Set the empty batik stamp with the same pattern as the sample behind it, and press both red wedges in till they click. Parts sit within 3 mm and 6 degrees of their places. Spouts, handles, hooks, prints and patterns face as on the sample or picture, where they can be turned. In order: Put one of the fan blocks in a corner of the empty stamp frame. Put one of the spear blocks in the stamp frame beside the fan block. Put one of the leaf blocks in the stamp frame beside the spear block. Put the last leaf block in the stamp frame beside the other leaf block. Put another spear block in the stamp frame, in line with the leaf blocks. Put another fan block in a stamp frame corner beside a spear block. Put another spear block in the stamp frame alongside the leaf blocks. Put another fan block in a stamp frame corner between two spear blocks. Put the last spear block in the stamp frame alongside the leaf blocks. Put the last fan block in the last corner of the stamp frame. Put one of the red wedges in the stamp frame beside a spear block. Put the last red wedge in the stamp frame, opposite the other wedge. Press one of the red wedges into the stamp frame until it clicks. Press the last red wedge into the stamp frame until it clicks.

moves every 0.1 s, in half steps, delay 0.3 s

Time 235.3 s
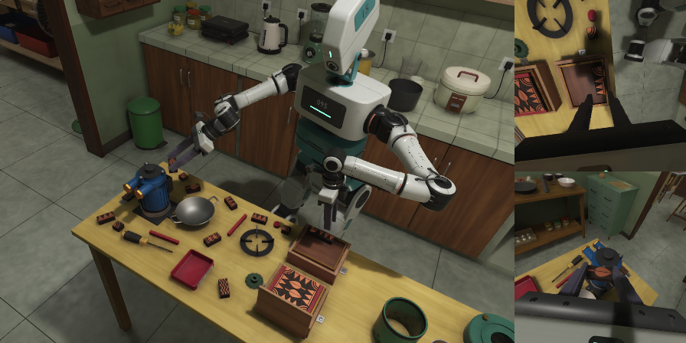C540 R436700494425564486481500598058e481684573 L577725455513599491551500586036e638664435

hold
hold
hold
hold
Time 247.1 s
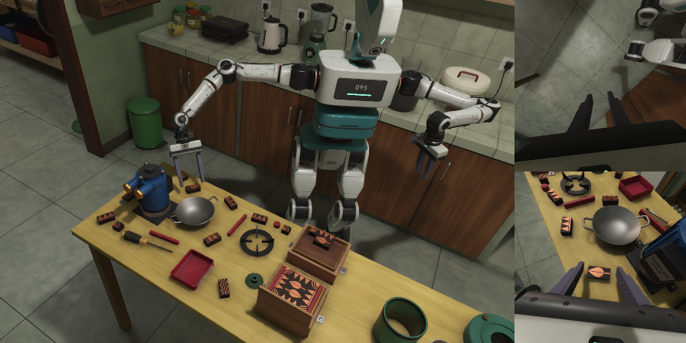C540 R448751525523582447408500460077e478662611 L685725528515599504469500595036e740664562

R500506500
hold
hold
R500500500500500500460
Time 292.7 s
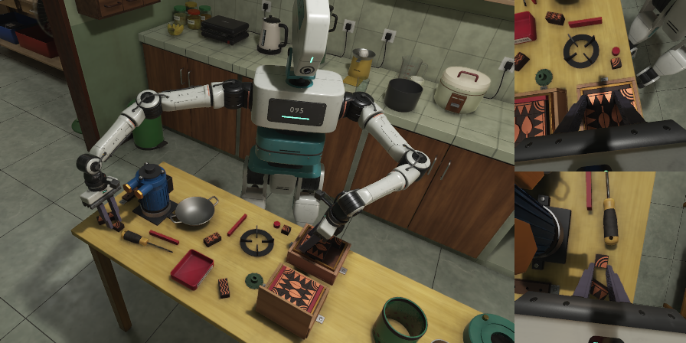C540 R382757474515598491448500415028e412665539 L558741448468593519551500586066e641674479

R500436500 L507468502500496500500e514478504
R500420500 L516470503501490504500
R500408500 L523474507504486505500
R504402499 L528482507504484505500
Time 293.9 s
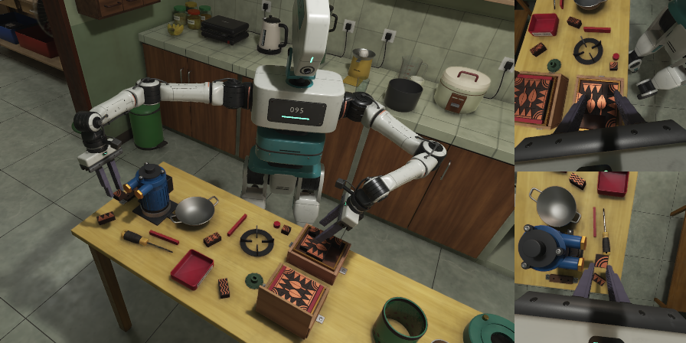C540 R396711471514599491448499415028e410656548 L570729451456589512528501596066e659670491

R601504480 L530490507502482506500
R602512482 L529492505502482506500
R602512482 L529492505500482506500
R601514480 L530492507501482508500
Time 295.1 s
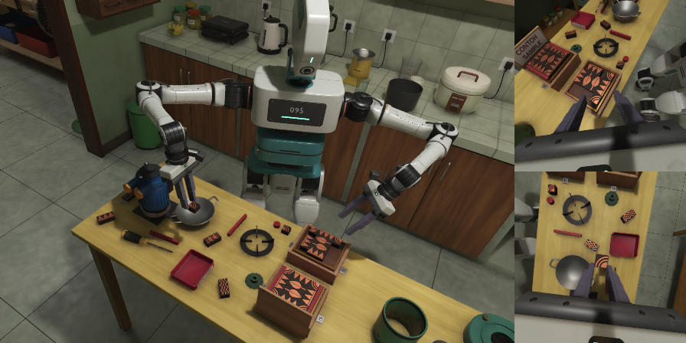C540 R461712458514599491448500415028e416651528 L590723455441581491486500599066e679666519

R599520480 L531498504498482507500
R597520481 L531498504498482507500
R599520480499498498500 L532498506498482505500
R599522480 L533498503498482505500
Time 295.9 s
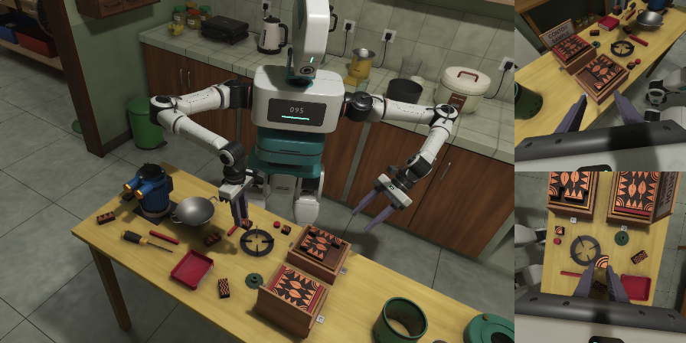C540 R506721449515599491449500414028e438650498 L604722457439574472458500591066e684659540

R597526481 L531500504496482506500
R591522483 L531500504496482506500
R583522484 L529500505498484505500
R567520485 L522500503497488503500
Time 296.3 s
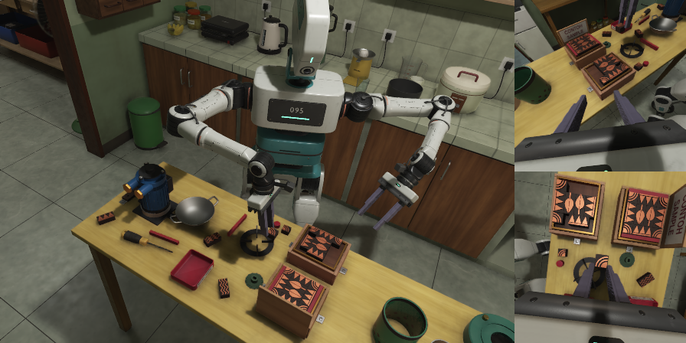C540 R528727445515599491449500414028e455652487 L611722458440570461446500584066e684655550

R549520489 L518500502499490503500
R526512495
L503500501
R500500500 L500500500500500500500
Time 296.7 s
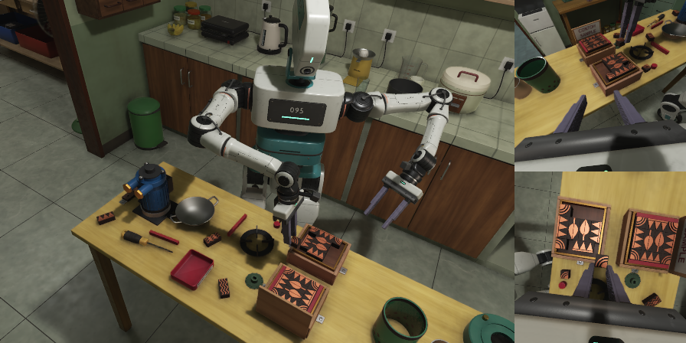C540 R544731441515599491449500414028e470655482 L616722458443567453437500578066e684653556

hold
R500502500
R498514501
R498526501
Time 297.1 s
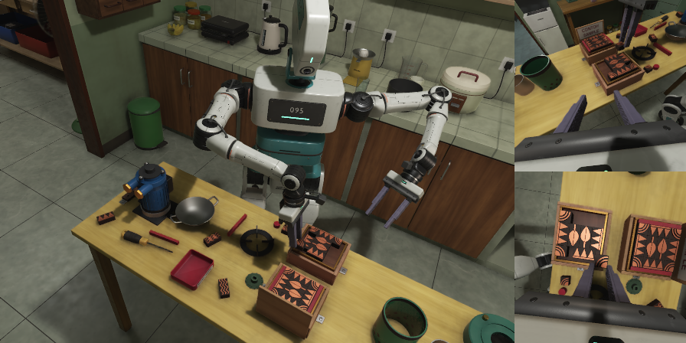C540 R546732441515598491449500414028e470655482 L617722459443567452436500577066e684653556

R501526504
R505518507
R507510513
R510504516
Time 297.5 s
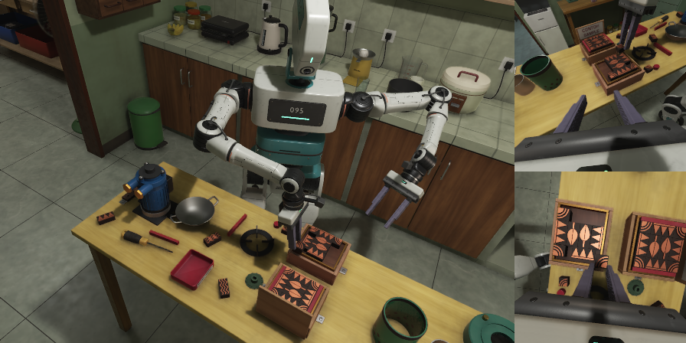C540 R546737441515598491449500414028e470658482 L617722459443567452436500577066e684653556

R510502516
R508502512
R505502507
R501504504
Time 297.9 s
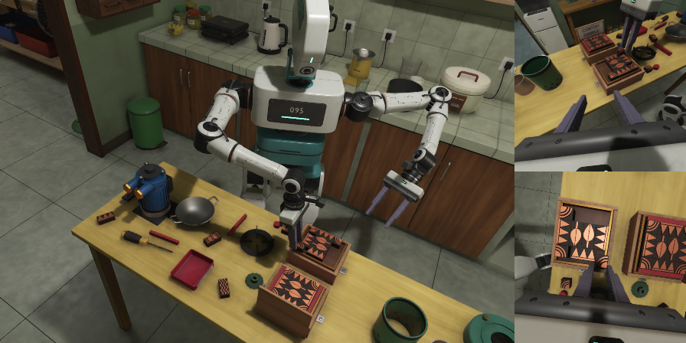C540 R548738444515598491449500414028e471658482 L617722459443567452436500577066e684653556

R501510502
R500512500
R500512500
R499510498500500500510
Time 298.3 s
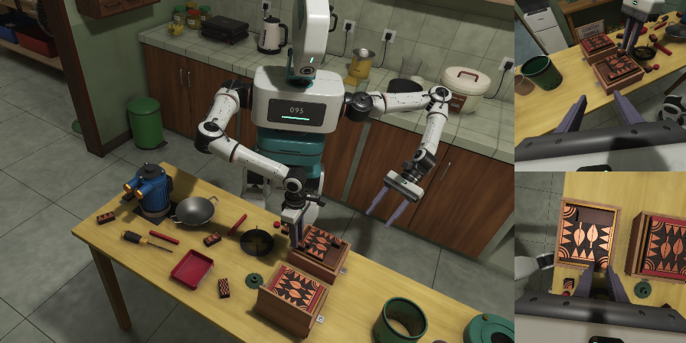C540 R549739445515598491449500414028e471659481 L617722459443567452436500577066e684653556

R499506498500500500507
hold
hold
hold
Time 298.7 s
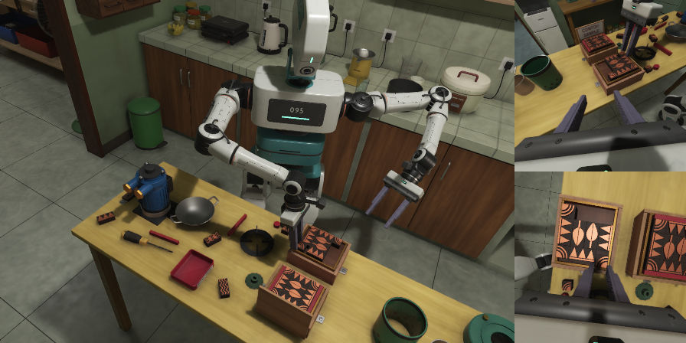C540 R549742445515598491449500414031e471660481 L617722459443567452436500577066e684653556

hold
hold
hold
hold
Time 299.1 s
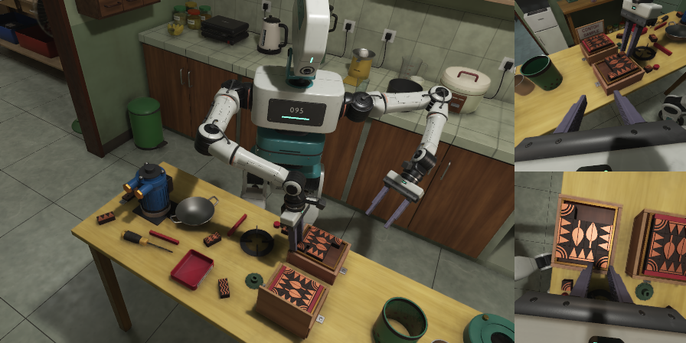C540 R549742445515598491449500414035e471660481 L617722459443567452436500577066e684653556

R498482501
R492466503e491472503
R476460504500502500500e475472507
R455462509499504498540e450478513 Le500502500
R433466513498506494540e426480524
R415472517496506495540
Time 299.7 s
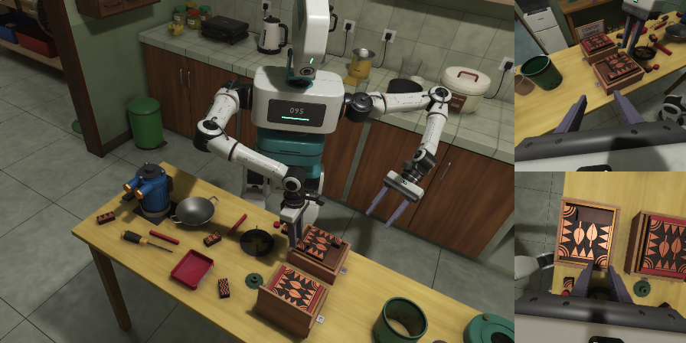C540 R546736446515598491448500414035e469656482 L617722459443567452436500577066e684653556

R407472518496506495540
R403472519498508494540
R401474520498508494500
R401474520498508494500
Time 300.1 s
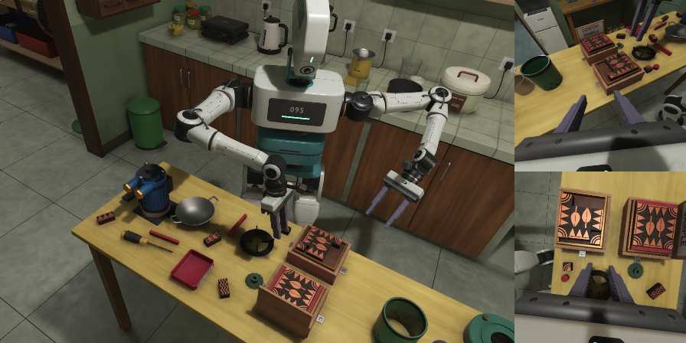C540 R529729449519597487444499417060e449652490 L617722459443567452436500577066e684653556

R401474520496508495500
R401474520497508497500e427496583
R401474520497508497500e434498589
R400474518496508495500e443502592
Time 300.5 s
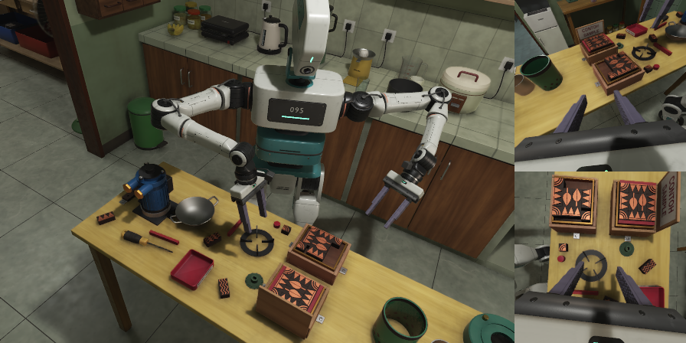C540 R507723454522596483439500421078e429652506 L617722459443567452436500577066e684653556

R398476518498508494500
R399476520497506497500
R401476520497508497500
R400478518496508495500
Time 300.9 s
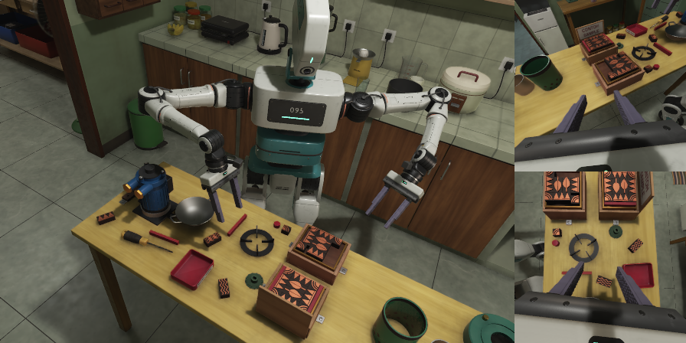C540 R485717458525594478434500425078e416653527 L617722459443567452436500577066e684654556

R398478517496508495500
R398478518496508495500
R399480520497508497500
R399480520495508498500
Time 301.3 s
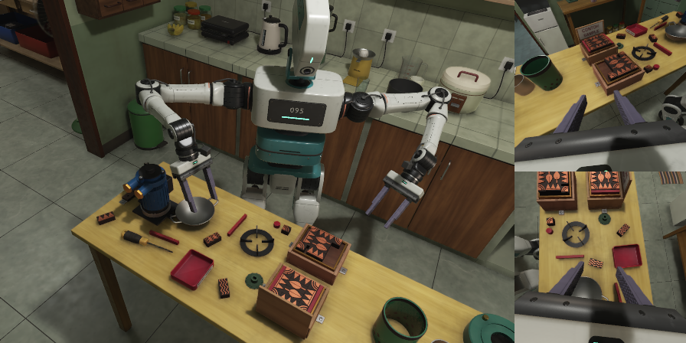C540 R463712462528592473430500428078e410657547 L617722459443567452436500577066e684654557

R398480518494508496500
R398482518496508495500
R398482518497508497500
R398482518495508498500
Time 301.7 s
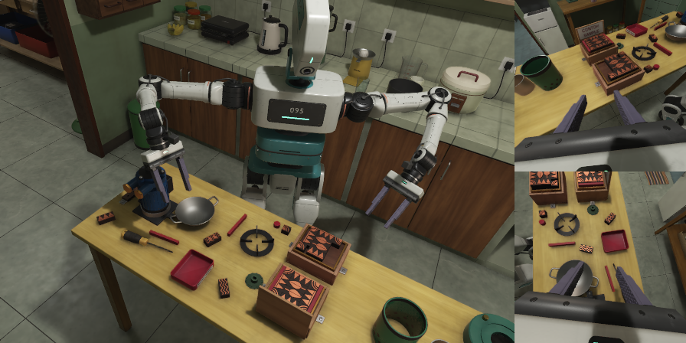C540 R440707467529590468426500433078e409660561 L617722459443567452436500577066e684654557

R398484518494508496500
R398486518494510496500
R398496518495510498500
R397506519495508498500
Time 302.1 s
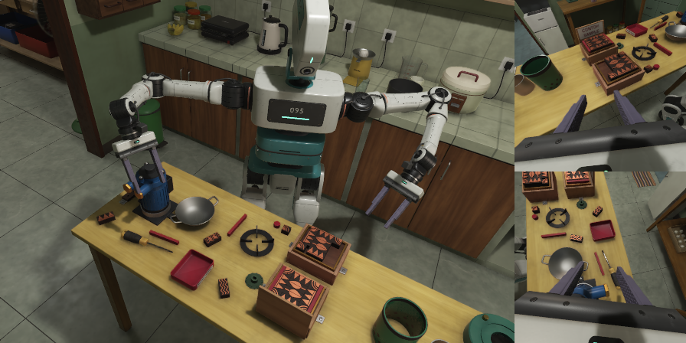C540 R418703471531588463422500437078e410661568 L617722459443567452436500577066e684654557

R398520518495508498500e500506494 Le502500499
R400530518495508498500
R402534515495508498500
R406540516495508498500
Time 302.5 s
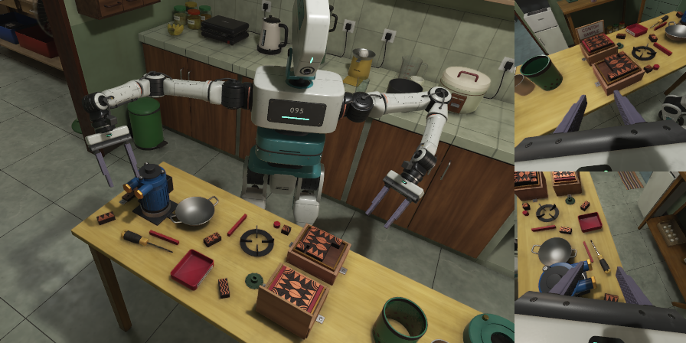C540 R395704476531585457418500442078e410662569 L617722459443567452436500577066e684654557

R426558513496506499500
R450580509498506501500
R474596505498504501500
R492602501
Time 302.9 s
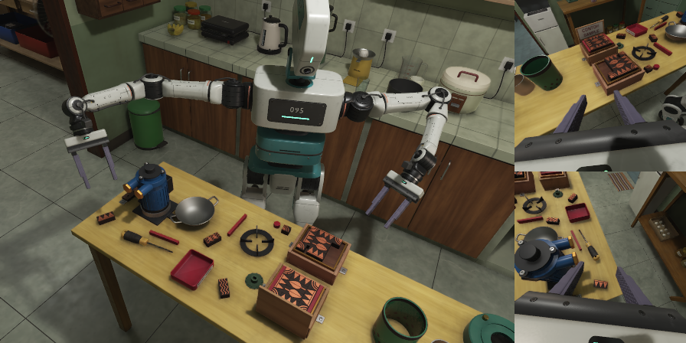C540 R376714479531582452416500446078e409661563 L617722459443567452436500577066e684654557

R498598501
R500590500
R498574501
R498556501
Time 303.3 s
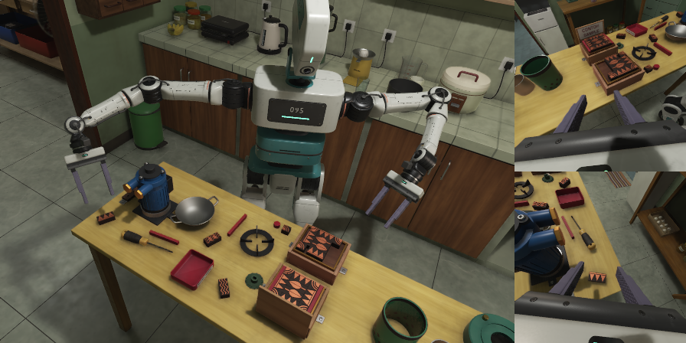C540 R373735480531582451415500447078e409662558 L617722459443567452436500577066e684654557

R500530500
R500510500
hold
hold
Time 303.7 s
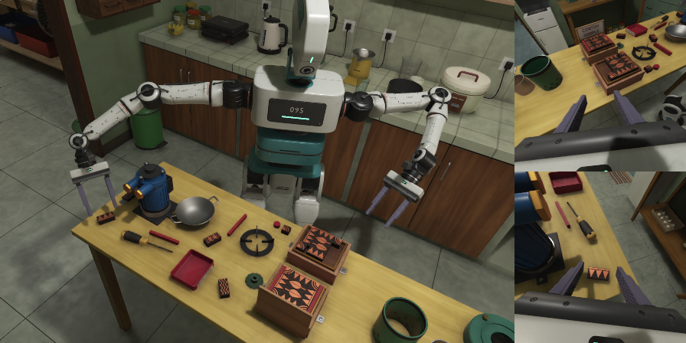C540 R372748480530582451415500447078e410664552 L617722459443567452436500577066e684654557

R502512499
R502524499
R502530499
R500528500
R500520500
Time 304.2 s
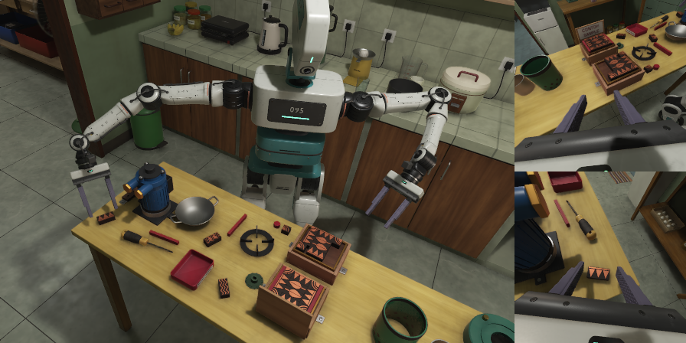C540 R373750480530582451415500447078e410665551 L617722459443567452436500577066e684654557

R500512500
R500506500
hold
hold
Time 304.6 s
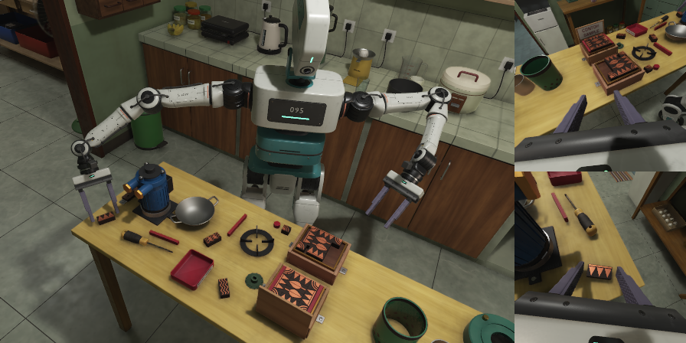C540 R373755480530582451415500447078e410667548 L617722459443567452436500577066e684654557

R498500501502500499460
R500500500500500500460
R502500499500500500460
R500500500
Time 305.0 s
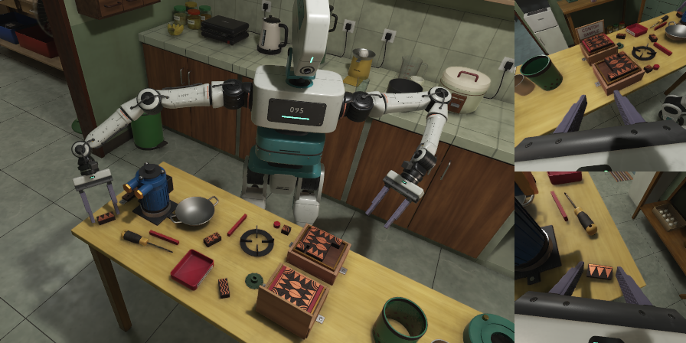C540 R373755480530582451415500447078e410668547 L617722459443567452436500577066e684654557

hold
hold
hold
R500500500500500500460
